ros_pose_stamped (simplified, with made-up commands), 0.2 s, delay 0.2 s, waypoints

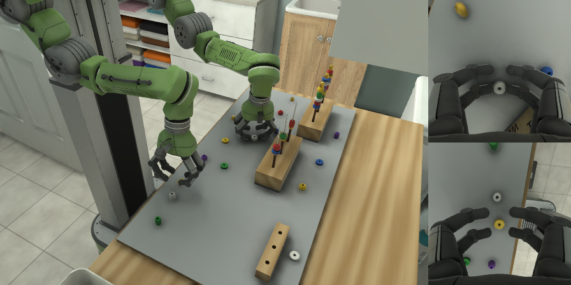R 362 -233 47, 2 -19 -98, -99 -12 0, 27, tips 18 -22 130, 18 22 131, -18 22 130, -18 -21 130. L 452 67 20, -10 16 -98, 85 53 0, 16, tips 18 16 131, 18 -16 130, -18 -17 132, -18 18 132. Base. Camera 713 -689 649, -36 68 -64, 88 47 0
right_pose: {position: {x: 0.3615, y: -0.2332, z: 0.0469}, orientation: {x: 0.745, y: -0.660, z: 0.070, w: 0.063}}
right_gripper: {position: 0.0274}
right_thumb: {thumb_x: 0.0184, thumb_y: -0.0217, thumb_z: 0.1305}
right_index: {index_x: 0.0184, index_y: 0.0217, index_z: 0.1308}
right_middle: {middle_x: -0.0184, middle_y: 0.0218, middle_z: 0.1303}
right_ring: {ring_x: -0.0184, ring_y: -0.0211, ring_z: 0.1301}
left_pose: {position: {x: 0.4523, y: 0.0668, z: 0.0203}, orientation: {x: -0.482, y: -0.871, z: -0.046, w: 0.083}}
left_gripper: {position: 0.0155}
left_thumb: {thumb_x: 0.0184, thumb_y: 0.0160, thumb_z: 0.1306}
left_index: {index_x: 0.0184, index_y: -0.0156, index_z: 0.1304}
left_middle: {middle_x: -0.0184, middle_y: -0.0170, middle_z: 0.1322}
left_ring: {ring_x: -0.0184, ring_y: 0.0176, ring_z: 0.1322}
base: {forward: 0.0000, left: 0.0000, turn_left: 0.000}

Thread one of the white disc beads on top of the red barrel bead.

right_pose: {position: {x: 0.3613, y: -0.2333, z: 0.0472}, orientation: {x: 0.745, y: -0.660, z: 0.071, w: 0.063}}
right_gripper: {position: 0.0269}
right_thumb: {thumb_x: 0.0184, thumb_y: -0.0218, thumb_z: 0.1305}
right_index: {index_x: 0.0184, index_y: 0.0218, index_z: 0.1307}
right_middle: {middle_x: -0.0184, middle_y: 0.0219, middle_z: 0.1302}
right_ring: {ring_x: -0.0184, ring_y: -0.0209, ring_z: 0.1300}
left_pose: {position: {x: 0.4523, y: 0.0668, z: 0.0803}, orientation: {x: -0.482, y: -0.871, z: -0.047, w: 0.085}}
left_thumb: {thumb_x: 0.0184, thumb_y: 0.0156, thumb_z: 0.1300}
left_index: {index_x: 0.0184, index_y: -0.0153, index_z: 0.1307}
left_middle: {middle_x: -0.0184, middle_y: -0.0145, middle_z: 0.1307}
left_ring: {ring_x: -0.0184, ring_y: 0.0150, ring_z: 0.1310}
base: {forward: -0.0004, left: 0.0005, turn_left: 0.000}
